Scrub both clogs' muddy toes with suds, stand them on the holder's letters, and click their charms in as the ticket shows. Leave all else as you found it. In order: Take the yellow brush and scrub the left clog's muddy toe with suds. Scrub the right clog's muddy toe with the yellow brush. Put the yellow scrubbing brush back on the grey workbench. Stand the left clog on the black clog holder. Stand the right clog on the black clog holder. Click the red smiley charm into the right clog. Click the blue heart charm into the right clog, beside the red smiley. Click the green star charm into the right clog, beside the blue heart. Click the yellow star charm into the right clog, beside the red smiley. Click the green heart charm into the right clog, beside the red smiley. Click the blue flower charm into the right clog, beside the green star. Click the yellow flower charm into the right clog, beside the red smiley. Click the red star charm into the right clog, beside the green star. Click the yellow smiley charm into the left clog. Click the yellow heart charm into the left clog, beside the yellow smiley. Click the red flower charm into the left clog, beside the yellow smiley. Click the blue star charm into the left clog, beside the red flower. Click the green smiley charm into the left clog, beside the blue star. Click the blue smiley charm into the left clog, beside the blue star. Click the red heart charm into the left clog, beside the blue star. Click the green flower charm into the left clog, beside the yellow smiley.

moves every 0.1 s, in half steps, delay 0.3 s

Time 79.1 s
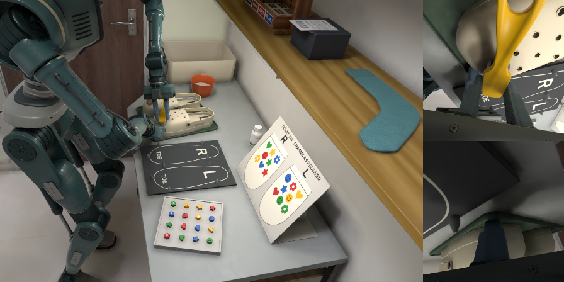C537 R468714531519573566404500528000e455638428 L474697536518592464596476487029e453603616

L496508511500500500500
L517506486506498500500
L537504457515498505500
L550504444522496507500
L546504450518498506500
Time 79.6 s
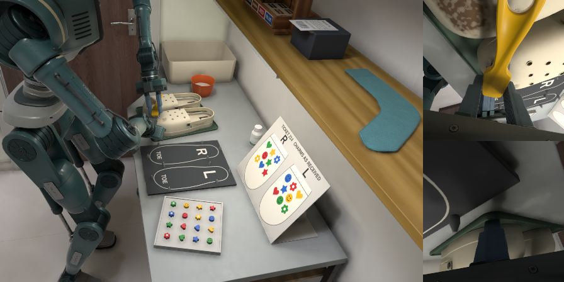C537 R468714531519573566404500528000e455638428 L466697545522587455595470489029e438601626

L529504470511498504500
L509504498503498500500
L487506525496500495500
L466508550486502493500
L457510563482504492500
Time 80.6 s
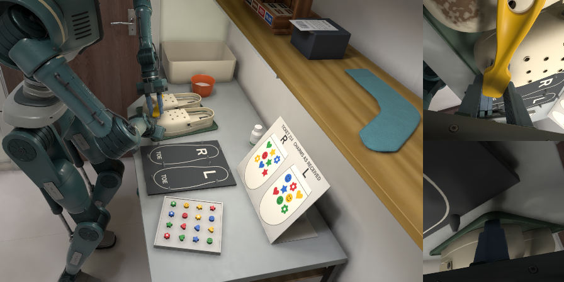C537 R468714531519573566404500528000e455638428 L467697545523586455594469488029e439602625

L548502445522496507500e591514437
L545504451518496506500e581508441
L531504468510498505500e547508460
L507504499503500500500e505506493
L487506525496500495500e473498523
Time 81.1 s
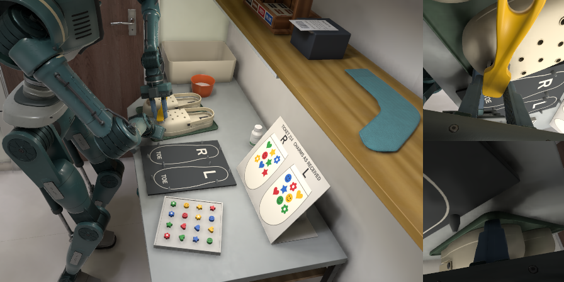C537 R468714531519573566404500528000e455638429 L472697538521591463595473487029e449604619

L468508549486502493500e437494549
L458510562482504492500e416486562
L462510557486502493500
L471510543492500497500
L486494523
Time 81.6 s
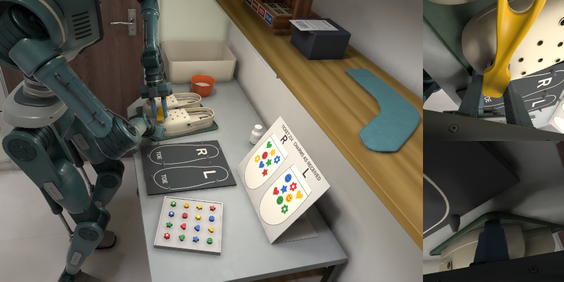C537 R468714531519573566404500528000e455638429 L471697540522589460595470487029e448604620

L499474514
L517452525505488503500
L533444551511476504500
L552462579517462507500
L565486600519452513500
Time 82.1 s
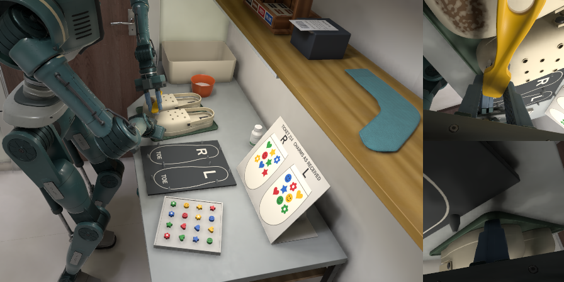C537 R468714531519573566404500528000e455638428 L466693548525586456594468489029e436599628

L571496607520446514500
L570496609519446516500
L568496610517444520500
L566498607515444521500e531490490
L566496604514444522500e536492487
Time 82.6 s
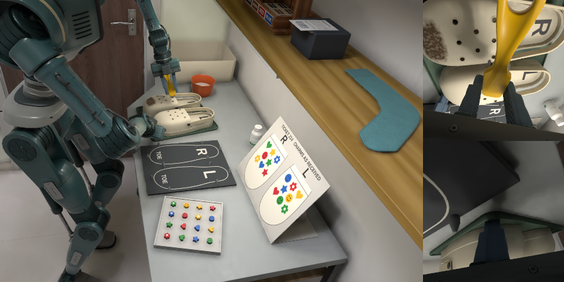C537 R468714531519573566404500528000e455638429 L482686572528594482594476525029e430591631

L564496606510444523500e545494482
L563496604505442525500e551500477
L563494601505442525500
L556498592502446524500
L552502582500452521500
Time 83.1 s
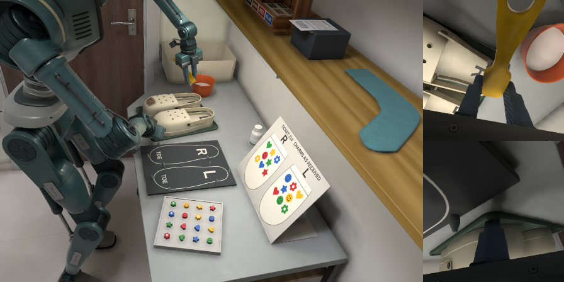C537 R468714531519573566404500528000e455638428 L500685602510599504572490568029e437588629

L538510560499464514500
L522520534501480507500
L509518516
hold
hold
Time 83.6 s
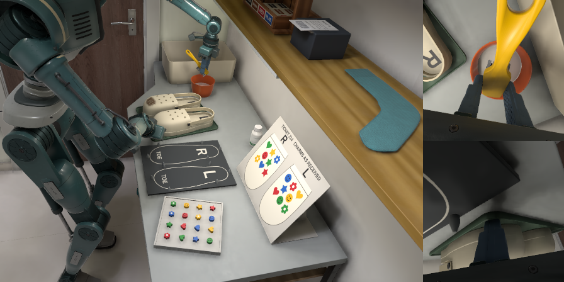C537 R468714531519573566404500528000e455638429 L513686622489599504539501592029e452593619

L500502503500498500500
hold
L501506502
L503516500
L500532500
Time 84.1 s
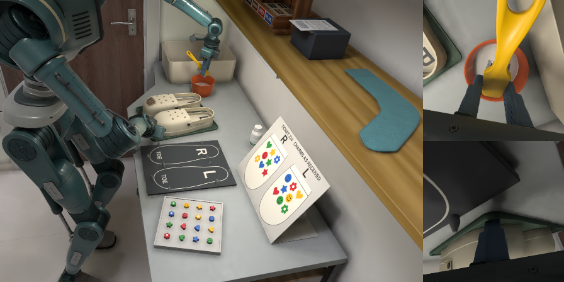C537 R468714531519573566404500528000e455638429 L513687623489599504537500593029e454595618

L500550500
L503564500500502500500
L501570502
L500564500
L502546499
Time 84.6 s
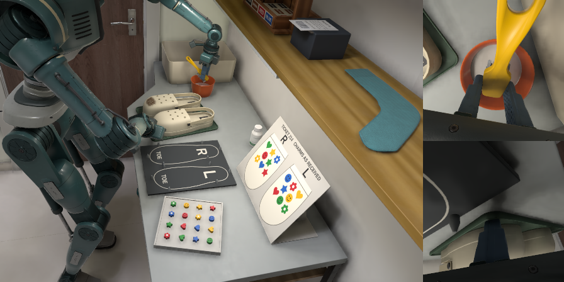C537 R468714531519573566404500528000e455638429 L513696623489599504537500593029e456599615

L501528502
L501512502
L500498500
L500482500e500478513
L501462502
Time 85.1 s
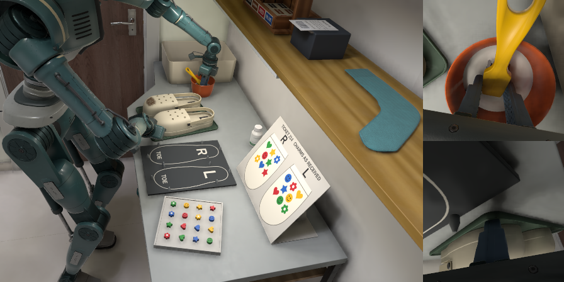C537 R468714531519573566404500528000e455638429 L513708623489599504537500593029e460610607

L501434502
L497416497500502500500
L488412489500508497500
L472428477501518492500
L453462458500532484500
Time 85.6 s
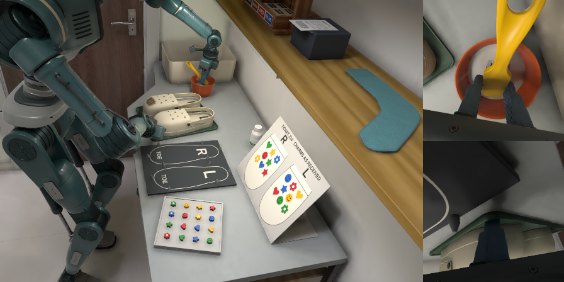C537 R468714531519573566404500528000e455638429 L513700623489599505537500593029e458603612

L439492442497542481500e425468548
L430502428495548478500
L424504421493550477500
L421504418490552477500
L420504416488552476500
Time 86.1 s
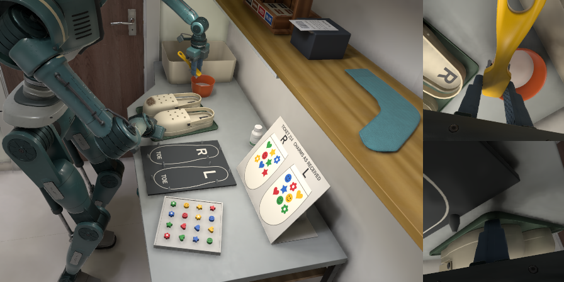C537 R468714531519573566404500528000e455638429 L504685615501600506557494582029e442589627

L420502416485550476500
L417502416482550479500
L417502416482550482500
L417502416481550484500
L422508422480546486500
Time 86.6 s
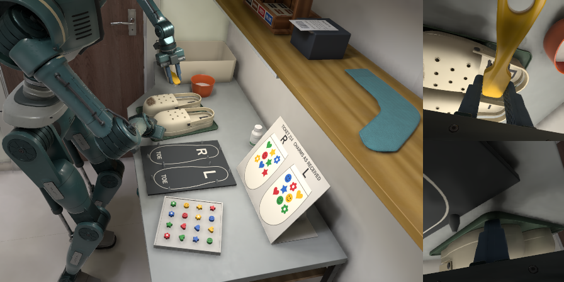C537 R468714531519573566404500528000e455638428 L480685590526596488588481544029e420587634

L430516434481540490500
L455524457488524495500
L480528480495510497500
L496522495
hold
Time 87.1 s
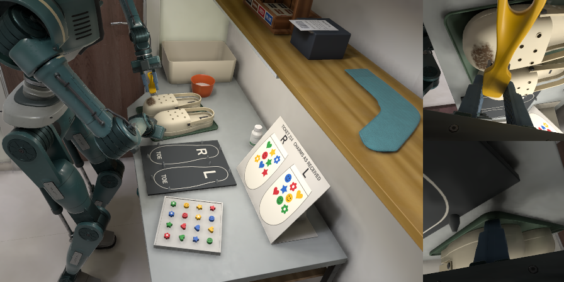C537 R468714531519573566404500528000e455638429 L459687570528587461596473509029e411586635

hold
hold
L501508502
L501516502
L501524502
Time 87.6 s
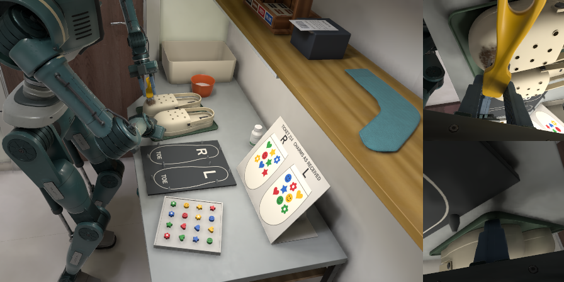C537 R468714531519573566404500528000e455638428 L458691568528587459596472508029e415588635

L501526502
L500524500
L500520500502500499500
hold
L501510502
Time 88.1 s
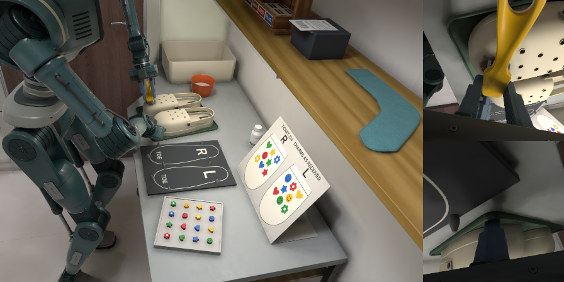C537 R468714531519573566404500528000e455638428 L458695569528587459596472508029e418591634

hold
hold
L494508518494500500500
L486508533490502498500
L481510543492502497500
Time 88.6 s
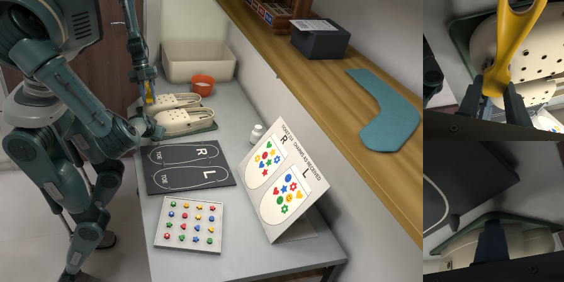C537 R468714531519573566404500528000e455638429 L457697568529587460596472508029e419592634

L484510537
L500508513
L519506486507498502500
L536506459514496504500
L545506445519496507500
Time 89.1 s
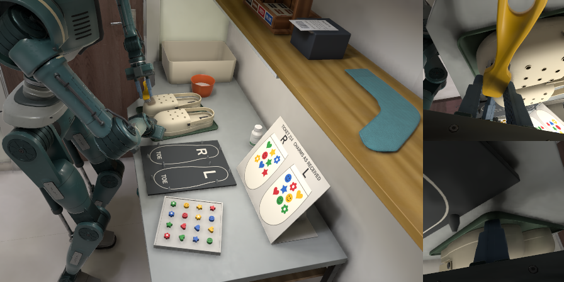C537 R468714531519572566404500528000e455638429 L453697574530583453595470508029e414589635

L540506452514498507500
L526506469508500503500
L509506498
L491506523499500496500
L475508551489500494500
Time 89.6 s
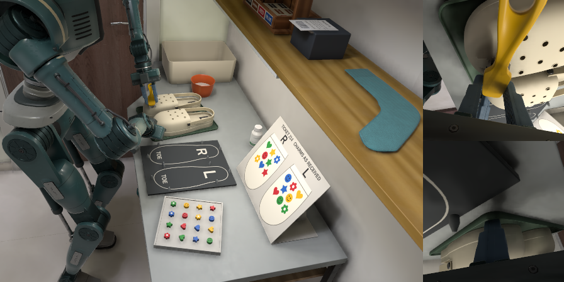C537 R468714531519572566404500528000e455638429 L460697564527589463596474507029e424594633

L465508564483502493500
L467510560489502494500
L480510544495502497500
L499510514500500500500
L518506484506498500500
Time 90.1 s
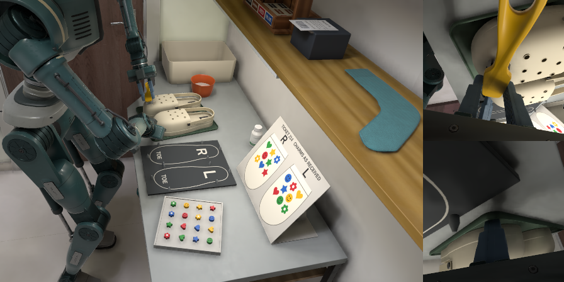C537 R468714531519572566404500528000e455638429 L455697571531584456595470508029e417591634

L534506457514496504500
L545506442519496507500
L539506450517498507500
L528506468508500503500
L509506498503500500500
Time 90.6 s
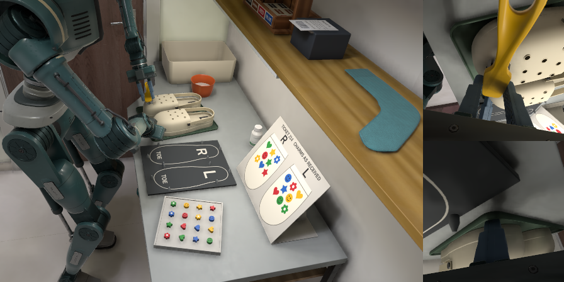C537 R468714531519573566404500528000e455638429 L457697568530587461595470508029e417591634

L491506526497500497500
L475508551489502494500
L465508564485502492500
L469510559489502494500
L480512544
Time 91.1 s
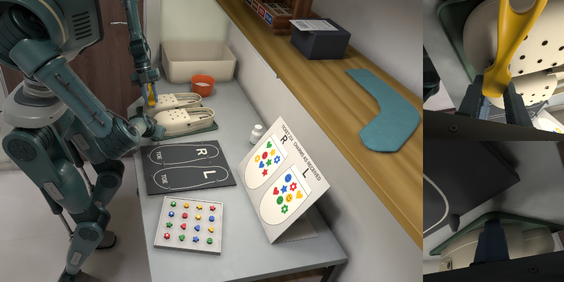C537 R468714531519572566404500528000e455638429 L460697565530587462595471507029e423595633

L499510514
L517506486506498500500
L534506457514496504500
L544506444519496507500
L539506450515498505500
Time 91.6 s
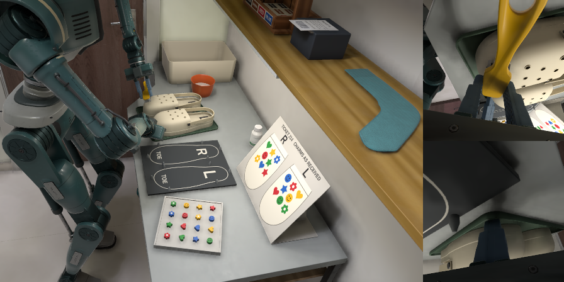C537 R468714531519573566404500528000e455638429 L454697574533583455594468508029e413589635

L526506469508500503500
L507506499503500500500
L491506523497500497500
L478508548492500494500
L468508561485502492500
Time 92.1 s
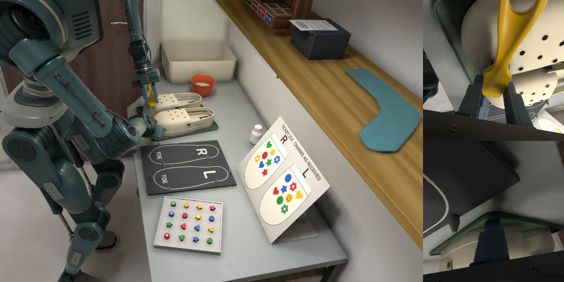C537 R468714531519572566404500528000e455638429 L461697562530589465595471506029e424596632

L469510559488502495500
L475510548493502498500
L488494529
L496476514
L509456511500486503500
